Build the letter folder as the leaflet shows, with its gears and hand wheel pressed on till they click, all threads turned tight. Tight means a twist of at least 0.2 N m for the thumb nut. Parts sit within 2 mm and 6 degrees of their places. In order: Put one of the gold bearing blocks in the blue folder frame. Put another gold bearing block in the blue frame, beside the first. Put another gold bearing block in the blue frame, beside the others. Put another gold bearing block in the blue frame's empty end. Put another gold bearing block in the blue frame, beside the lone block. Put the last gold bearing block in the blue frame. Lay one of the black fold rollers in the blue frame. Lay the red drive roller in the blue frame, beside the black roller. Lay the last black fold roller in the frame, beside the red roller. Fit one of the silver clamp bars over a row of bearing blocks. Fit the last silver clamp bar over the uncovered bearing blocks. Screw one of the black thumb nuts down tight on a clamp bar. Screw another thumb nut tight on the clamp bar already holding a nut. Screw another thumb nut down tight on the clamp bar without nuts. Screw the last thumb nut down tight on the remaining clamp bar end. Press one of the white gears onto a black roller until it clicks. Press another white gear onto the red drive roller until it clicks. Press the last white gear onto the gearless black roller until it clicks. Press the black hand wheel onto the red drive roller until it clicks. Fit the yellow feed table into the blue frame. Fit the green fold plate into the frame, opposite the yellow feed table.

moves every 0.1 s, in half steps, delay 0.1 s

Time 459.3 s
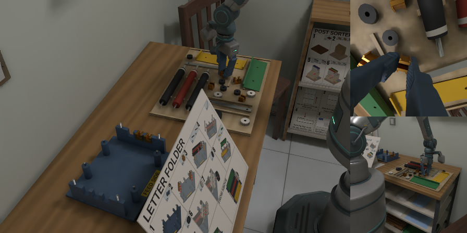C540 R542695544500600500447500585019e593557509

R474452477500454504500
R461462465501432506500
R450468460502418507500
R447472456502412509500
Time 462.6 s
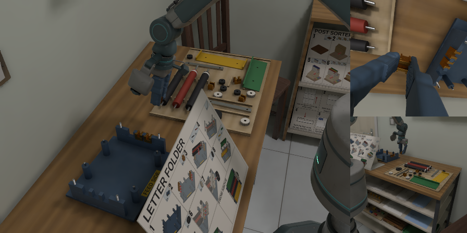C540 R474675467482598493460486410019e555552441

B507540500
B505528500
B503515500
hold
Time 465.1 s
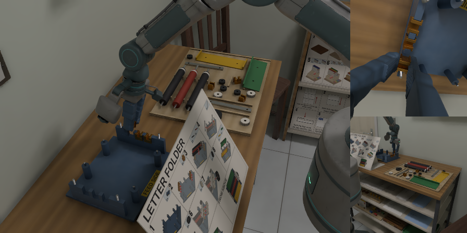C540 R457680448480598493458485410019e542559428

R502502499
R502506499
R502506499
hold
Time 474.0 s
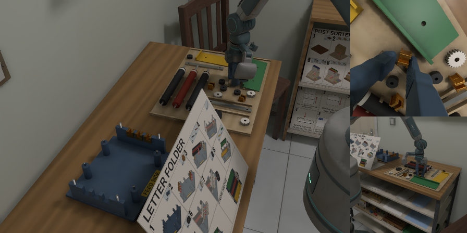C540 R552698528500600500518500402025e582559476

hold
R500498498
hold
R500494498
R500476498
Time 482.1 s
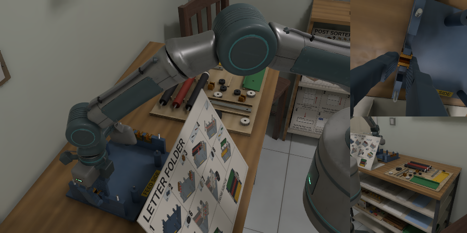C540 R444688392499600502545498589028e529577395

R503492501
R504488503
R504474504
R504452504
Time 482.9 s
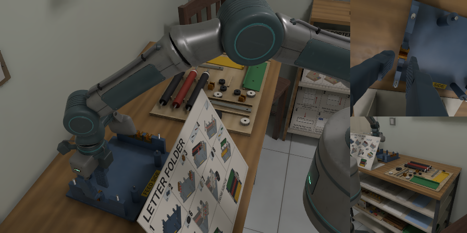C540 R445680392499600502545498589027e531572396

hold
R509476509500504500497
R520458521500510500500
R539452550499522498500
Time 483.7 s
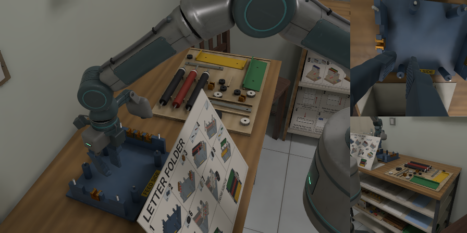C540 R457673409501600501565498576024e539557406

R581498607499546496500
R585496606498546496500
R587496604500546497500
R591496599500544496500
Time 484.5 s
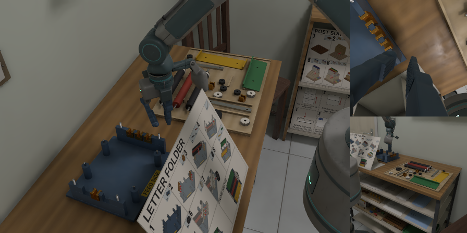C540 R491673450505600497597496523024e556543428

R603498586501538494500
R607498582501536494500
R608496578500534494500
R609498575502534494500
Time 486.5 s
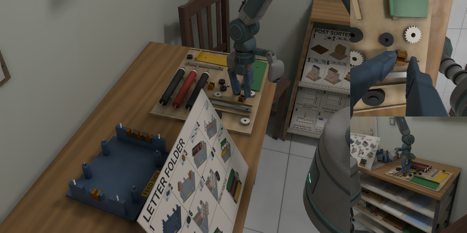C540 R558691499511599492579486440024e580546463

hold
R499496496
hold
hold
R500498497
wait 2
R502498496494498492500
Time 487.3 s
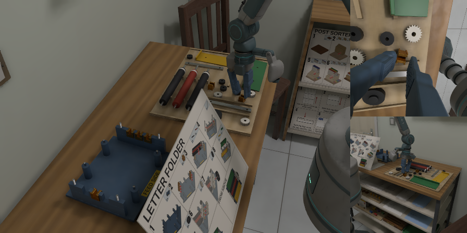C540 R557691499511599492579486440024e579546463

R501500494489498486500
R498500494487498484500
R501504494489498486500
R502516496
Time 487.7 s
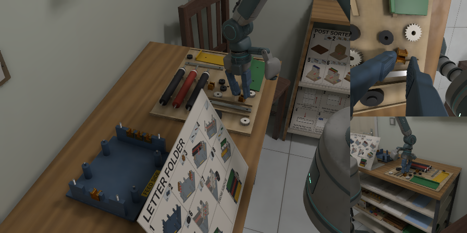C540 R557691498518597486578477442024e577550464

R502530496
R500522497
R502508496
hold
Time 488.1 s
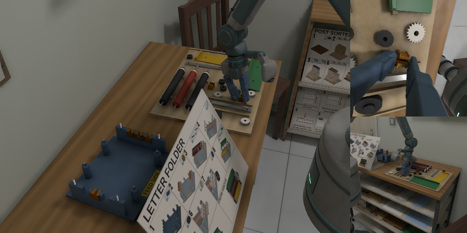C540 R557696498522596483578472443024e574554467

hold
hold
R502498499500500500484
hold
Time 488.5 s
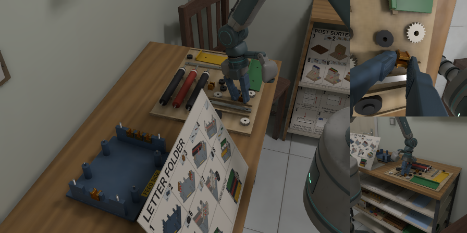C540 R557696498522596483578473443024e574554467

hold
hold
hold
hold
R500486497502498499500
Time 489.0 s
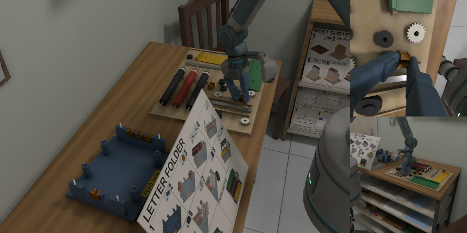C540 R557696498522596483578473443020e574554467

R500464497
R493440495501490502500
R485422491502476506500
R457426478505466506500
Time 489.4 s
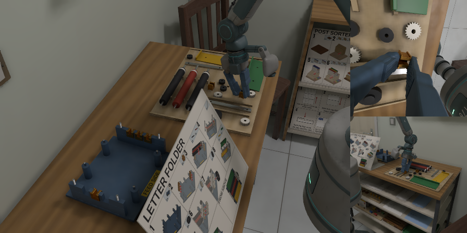C540 R556686497522597486582474449019e576547462

R422448457505464504500
R394472440504464502500
R383484434504466503500
R384488433504470505500
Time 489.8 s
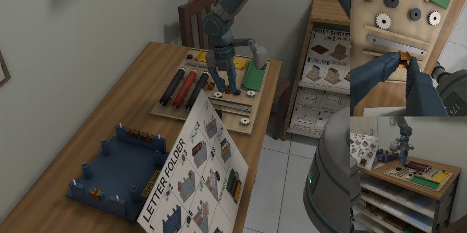C540 R537679487522597495593477471019e569543449

R384488433504470505500
R384488435504470505500
R385488434505470503500
R385488430505468503500
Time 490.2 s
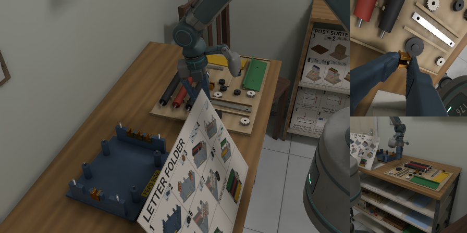C540 R513677474521598503597480490019e558546439

R387488426504468503500
R392488422504466504500
R397488418504466502500
R400486413506464500500
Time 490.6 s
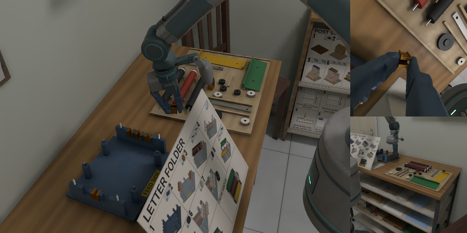C540 R493675461519598510598481510019e551549430

R405486407506464501500
R414486400506464499500
R420486397506462499500
R429484391507460498500
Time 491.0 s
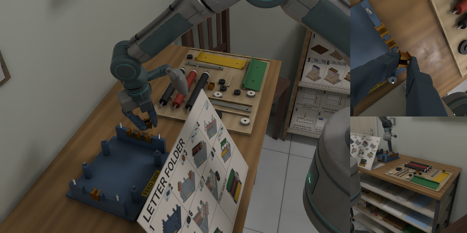C540 R472672439516597520590478536019e541556414

R436484386508460497500
R445484382509462495500
R449486381507460495500
R453486380508460495500
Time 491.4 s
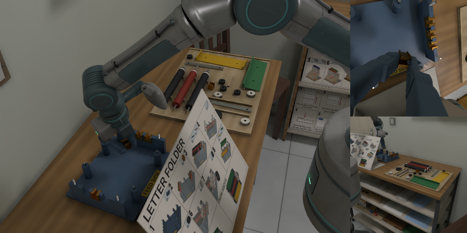C540 R460670415513595529576472558019e536562398

R454488381508460496500
R461500392508460494500
R467518414508460491500
R478532442509464492500
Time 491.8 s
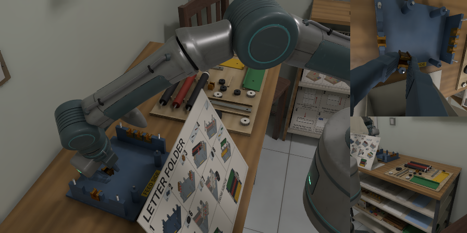C540 R452670393508592538555464575019e532572384

R490540470506472495500
R498530489503482498500
R502514499502492499500
R503500501
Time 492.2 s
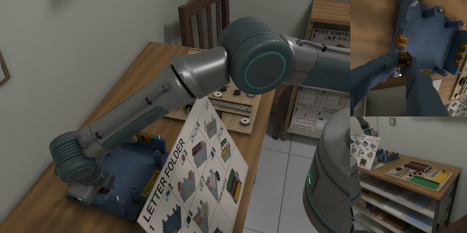C540 R450677389505591542543460581019e531577380

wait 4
R504496502
R505496504
R505496504
hold
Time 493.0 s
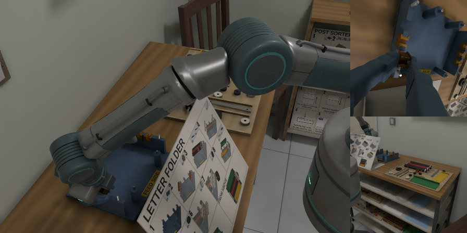C540 R450677389505590542543460581019e531577380

hold
R503502501504500500500
R503508501506500499500
R504512500
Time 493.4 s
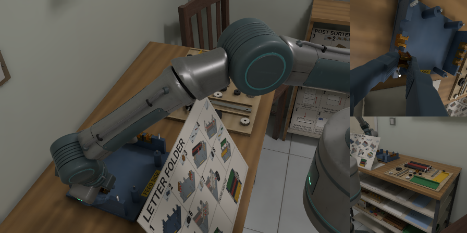C540 R450677389506590544543458580019e531577380

R504510500502500499500
R504504502
R504502502
R507500505
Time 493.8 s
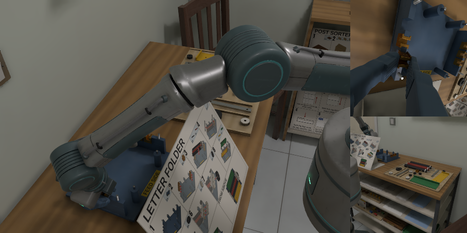C540 R450680389506589545542457579019e530580379

R512498505
R510500506497500499500
R508498507495500499500
R508502507488500495500
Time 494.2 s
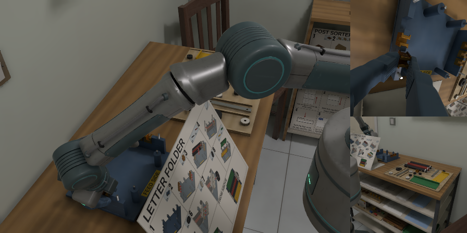C540 R451680389506590543543459580019e530578380

R506504506483500491500
R506508506480500488500
R503512505480500488500
R503508505487500493500
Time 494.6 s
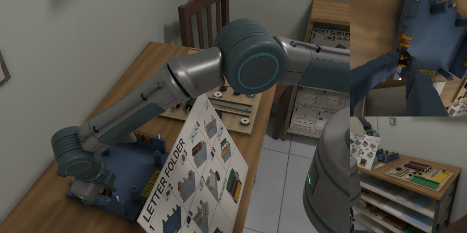C540 R451682390511595530540468586019e529580385

R505504504495500498500
hold
hold
hold
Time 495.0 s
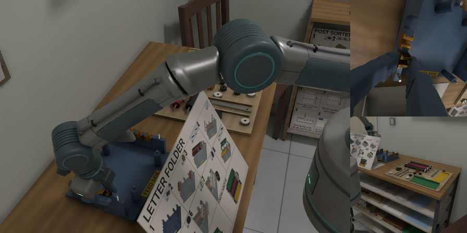C540 R451683390512595528540470587019e529580385

R504504503
R504512503
R504518503
R504516503
R504508503
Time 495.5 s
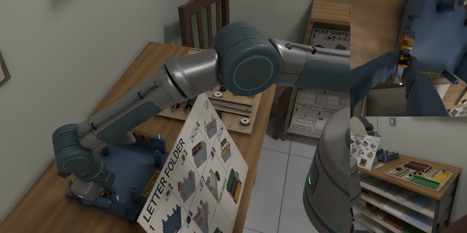C540 R451685390512595528540470586019e528583385

hold
hold
R504498503502500499510
R504498503502500499508
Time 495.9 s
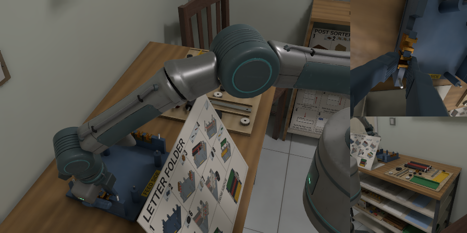C540 R451686390512595528540470586019e528583385

hold
hold
R503496501
R503490501
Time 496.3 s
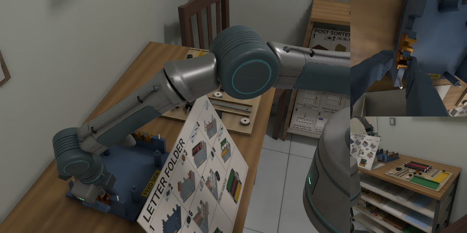C540 R451686390513595528540469586030e528584385

R504482503
R505462504
R505448504
R503456501
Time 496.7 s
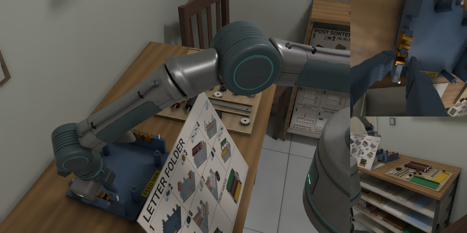C540 R451680390512595528540469586028e529579386

hold
hold
hold
R504496503
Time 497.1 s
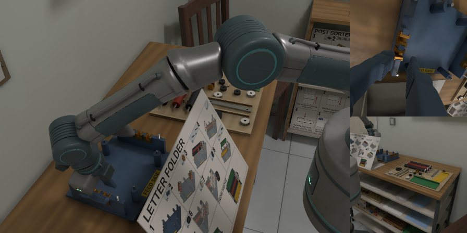C540 R451678390513595529540469586028e529579386

R506486511498504501496
R511470524497512504500
R521466550495528507500
R536476584492550510500
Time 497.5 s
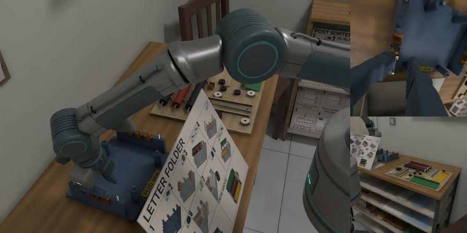C540 R452674395513596526548471583024e531573389

R544492613489570509500
R547504621486586511500
R546508618486594515500
R543508610488598514500
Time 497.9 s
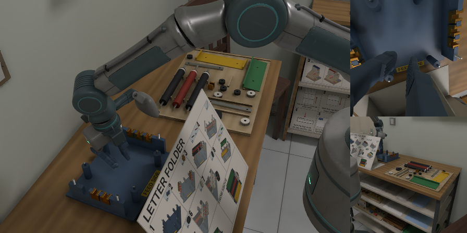C540 R461675418514599509587483545024e535565406

R541506604490598513500
R539508598490598512500
R540504595491598511500
R541504590489598511500
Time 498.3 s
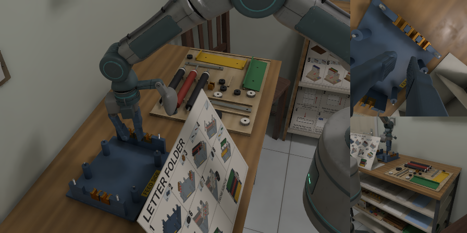C540 R467677436508600496599491488024e539560418

R541504587490598509500
R542506584490598507500
R541506581489598505500
R544504579488598505500
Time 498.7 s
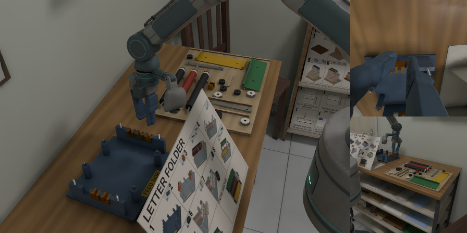C540 R475678453496599486568493427024e546556432

R546504579488598506500
R548504578488598505500
R548504578486598504500
R551506577486596503500
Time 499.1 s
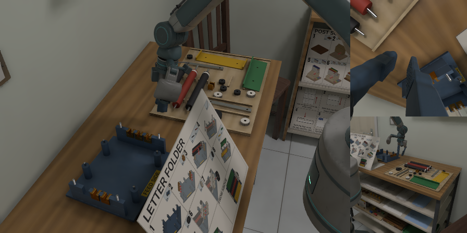C540 R485680472481597485498484401024e556552444

R553506580486596503500
R557504578487598504500
R561504579487598504500
R564506579486598505500
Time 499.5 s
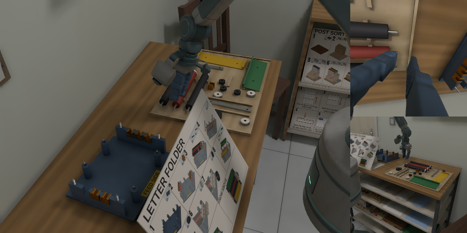C540 R496681489470595491437473427024e564549452

R568506582486598506500
R571506585487598506500
R578506591487596506500
R582508598488596508500
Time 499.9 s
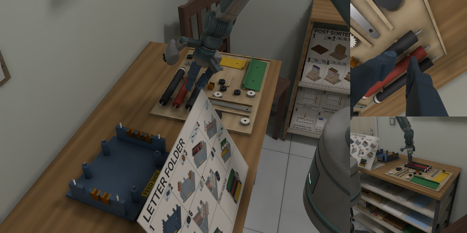C540 R510683507464593504407465487024e572548459

R582512596490588508500
R573520586493574507500
R556528564495552504500
R535534539497530499500
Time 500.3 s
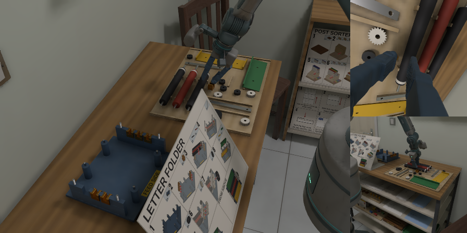C540 R523686523465592515415461535024e578550466

R519528517
R507514503502502499500
R503502498
hold
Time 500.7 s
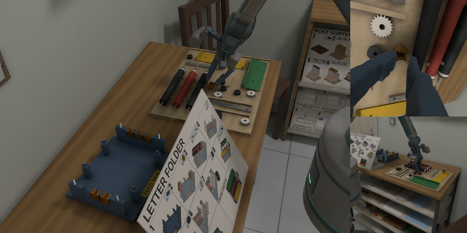C540 R527691527466593517418462543024e579554470

hold
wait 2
R500498496
R498498494
R500498493
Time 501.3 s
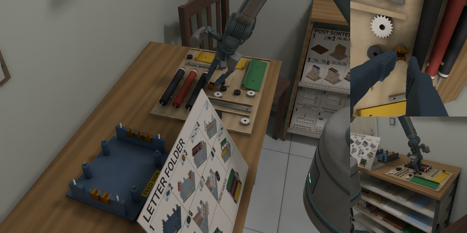C540 R527691527466593517418462543024e579554470

hold
hold
hold
R500496500
R499498503
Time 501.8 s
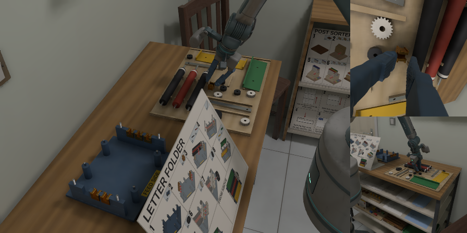C540 R527692527466593517418462543024e579554470

R501510502
R502522499
R501518497
hold
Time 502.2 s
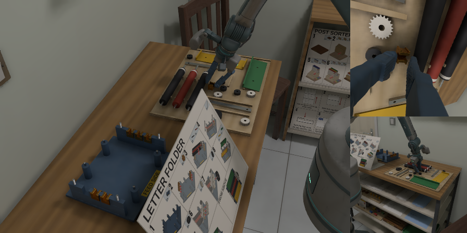C540 R526695527467593517418463543024e578556471

hold
hold
hold
R502498499500500500485
hold
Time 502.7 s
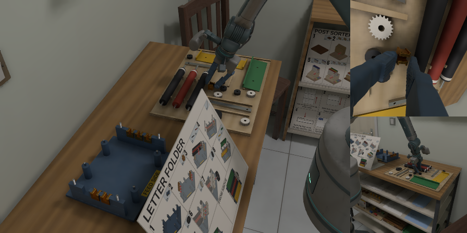C540 R526695527466593517418462543024e578556471

hold
hold
hold
hold
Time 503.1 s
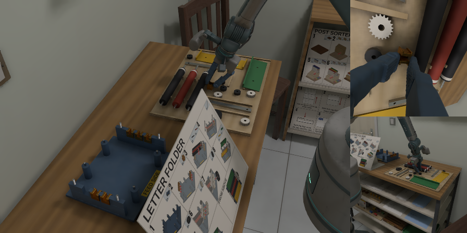C540 R526695527467593517418462543018e578556471

R502484496
R502464496500498500500
R496438490499490498500
R490422480498476497500
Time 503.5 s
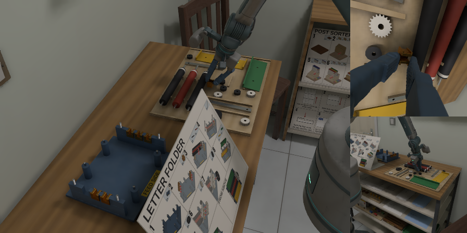C540 R526689527466593516417463541018e579552469

R471426455501466497500
R447448421499462498500
R427472395499464498500
R420482387500466500500
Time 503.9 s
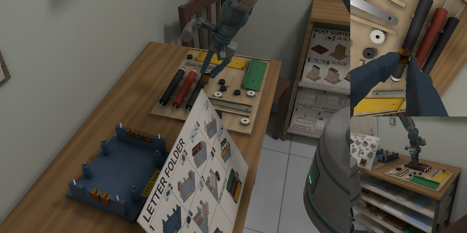C540 R519678516466593509409464522018e579546462

R420484386499466502500
R422484387499466502500
R421486388498466502500
R421486386498466502500
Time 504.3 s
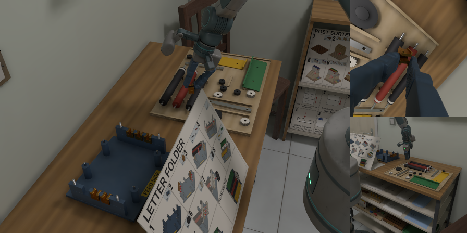C540 R502676494464593501407464500018e572543452

R422486386498466502500
R421484388498468502500
R421486387500468504500
R421486388500468504500
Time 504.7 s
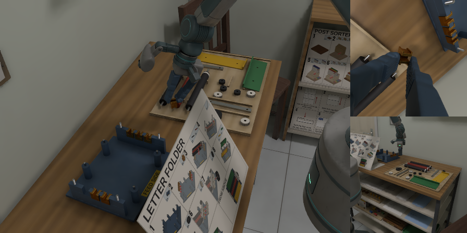C540 R484673468465593492410464476018e562543440

R422486387499466506500
R421486389499466506500
R420486389498468508500
R419484388497468508500
